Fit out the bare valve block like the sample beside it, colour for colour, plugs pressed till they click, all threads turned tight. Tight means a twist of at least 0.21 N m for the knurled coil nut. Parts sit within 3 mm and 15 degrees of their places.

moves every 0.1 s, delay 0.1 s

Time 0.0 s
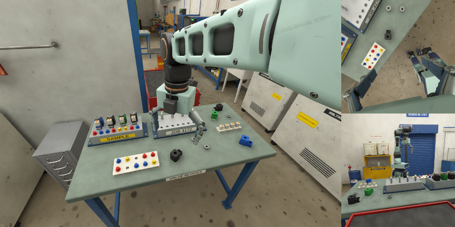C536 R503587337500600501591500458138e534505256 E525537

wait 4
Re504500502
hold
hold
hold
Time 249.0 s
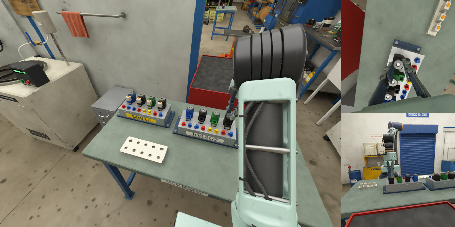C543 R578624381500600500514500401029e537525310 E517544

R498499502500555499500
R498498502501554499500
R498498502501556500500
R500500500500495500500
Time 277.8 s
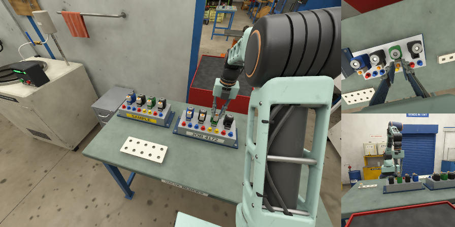C543 R559621378500600500596500471023e538517300 E517544

hold
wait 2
R499504500
R499509500
R499513500
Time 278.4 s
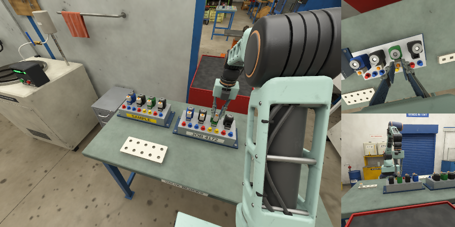C543 R559622378500600500596500470023e538518301 E517544

R500514500
R500515500
R500515501500499500500
R500512501
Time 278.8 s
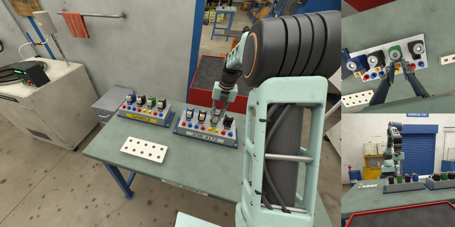C543 R559626379500600500596500471023e538518303 E517544

R500505501
R500501501
R500498501
hold
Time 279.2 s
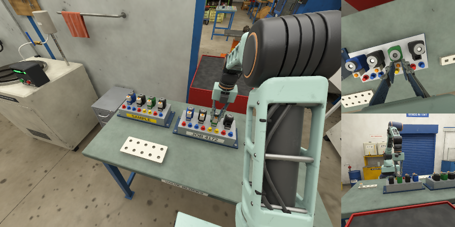C543 R559626378500600500596500471023e538518302 E517544

hold
R500498501500500500510
R500498501500500500509
hold
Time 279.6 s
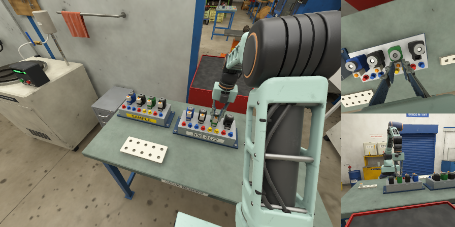C543 R559626378500600500596500471024e538518302 E517544

hold
R500499499
R500493499
R500486500
R500476500
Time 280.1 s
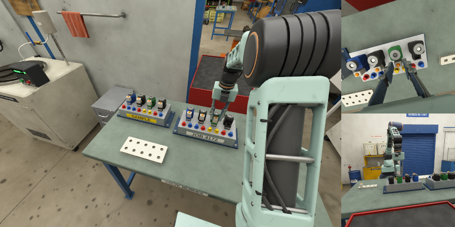C543 R559624378500600500596500471032e538518301 E517544

R502470498500500500495
R509471494
R518477489
R526490485
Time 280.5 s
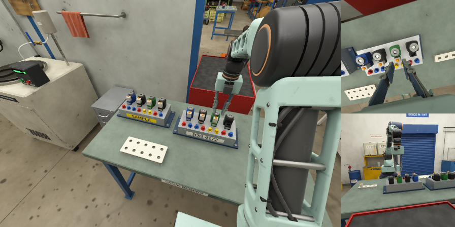C543 R560613377500600501596500471027e539515297 E517544

R531501482
R537508478
R542510474
R544511474
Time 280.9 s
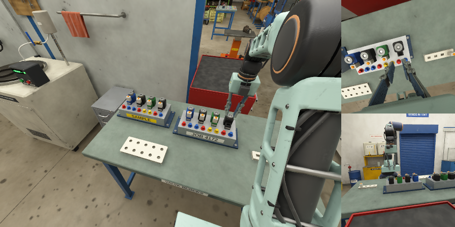C543 R571611370500600500596500471027e543512292 E517544

R545511473
R545511474e511501498
R544511474
R544511474
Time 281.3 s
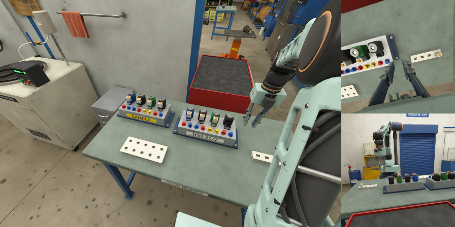C543 R593616357500600501596500471027e549512290 E517544

R546511472500501499500
R545511473
R543511474
R544511474
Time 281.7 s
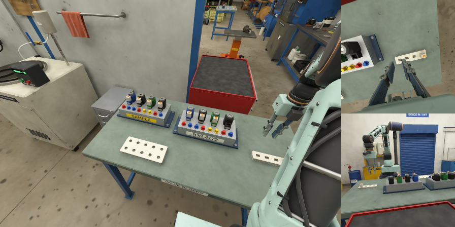C543 R612621346500600501596500471027e556513290 E517544

R542511475
R538515477
R532520481
R521524488
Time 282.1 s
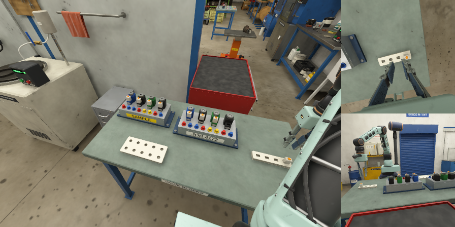C543 R630626334500600501596500470027e566516291 E517544

R511526494
R504521497
R501513499
R500505500
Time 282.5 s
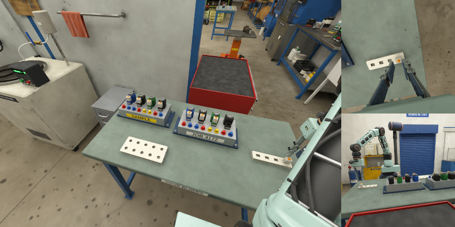C543 R636637331500600500596500470027e572520293 E517544

hold
hold
hold
hold
R500506499
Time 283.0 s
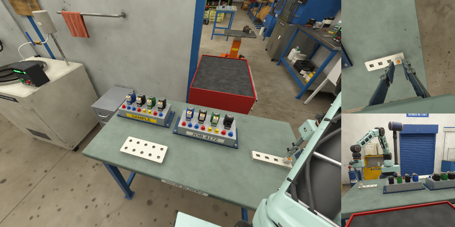C543 R636638331501600501596500470027e572521294 E517544

R500511498
R500515499
R500516500
R500514500
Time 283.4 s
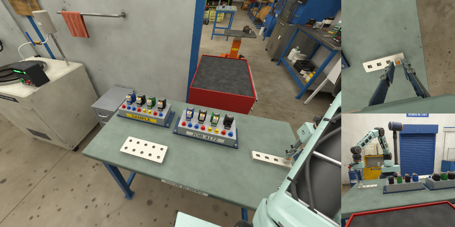C543 R636642330500600500596500470027e573522295 E517544

R500511500
R500505500
hold
R500500500
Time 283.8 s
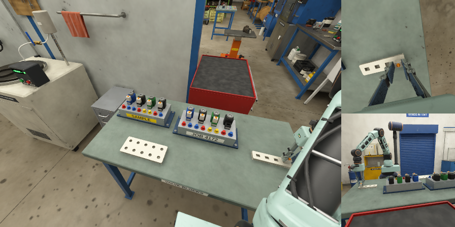C543 R636647330500600500596500470027e575524296 E517544

R500500500500500500486
hold
hold
hold
hold
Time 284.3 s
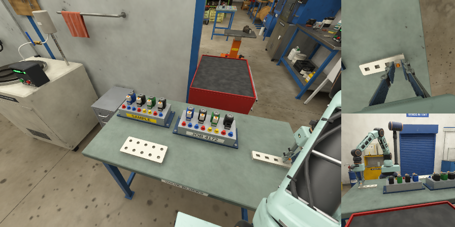C543 R636647330500600500596500470023e575524296 E517544

hold
R500496500
R500489500
R498478502
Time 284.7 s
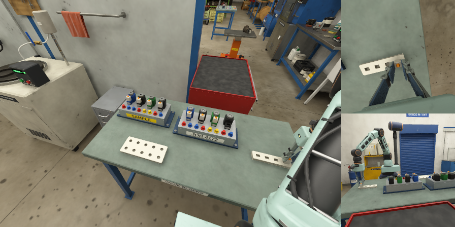C543 R636646330500600500596500470023e575523296 E517544

R494467504
R487463509e480487494
R477467516e477488496
R467474523
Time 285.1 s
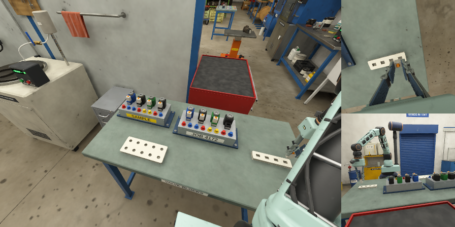C543 R633633332501600501596500470023e569519293 E517544

R461479527499501500500
R458480529
R457481529
R458482529500500501500
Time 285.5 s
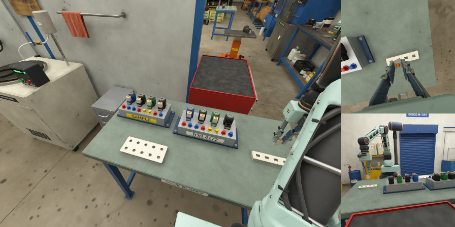C543 R617623343501600500595499470023e558514291 E517544

R457482529
R458482529500501501500
R457481529
R458482528
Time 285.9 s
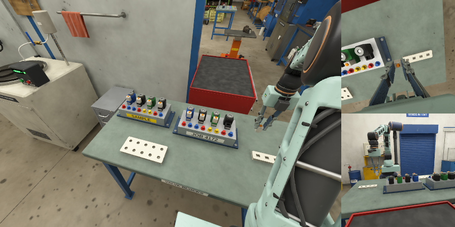C543 R599615356500600500595499469023e551512291 E517544

R462483526
R467487523
R471491520
R478502515
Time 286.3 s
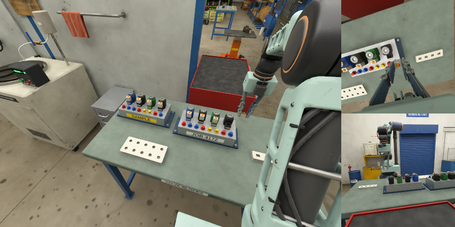C543 R584608367500600500595500469023e545513293 E517544

R486514510
R492524506
R497529502500501500500
R500527500
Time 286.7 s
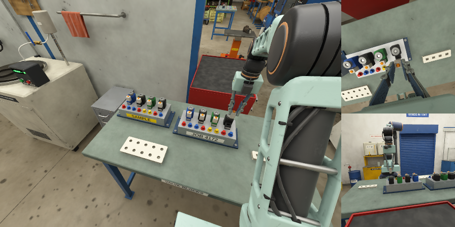C543 R575612373500600499595500469023e544515296 E517544

R501518500
R501510500
hold
R500500500
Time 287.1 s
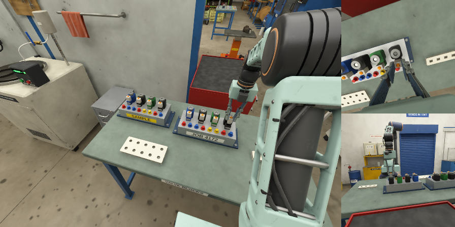C543 R575621373500600499595500468023e544517299 E517544

hold
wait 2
R500505500500498500500
R501510499500496500500
R501513499
